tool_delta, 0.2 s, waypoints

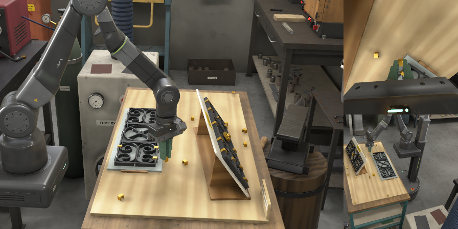R 0 787 1293, 1 100 0, -77 0 -63, 11. Base. Camera 858, 1 44 90, 100 -3 0

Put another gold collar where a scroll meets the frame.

R475518496500500483489 B500500500
